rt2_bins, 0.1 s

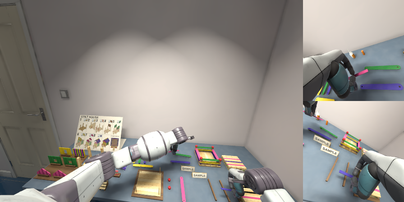R 797 37 69, 0 0 -100, 91 42 0, 0, tips 24 45 134, 27 69 135, 9 54 85. L 803 432 89, 1 0 -100, -49 -87 -1, 0, tips 24 -45 133, 28 -69 135, 9 -55 85. Base. Camera 172 63 712, 71 64 -30, 67 -74 0

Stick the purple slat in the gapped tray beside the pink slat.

0 144 115 130 127 129 130 255 128 128 128 128 128 128 128 128 128 126 108 132 129 127 117 255 128 128 128 128 128 128 128 128 128 128 128 128
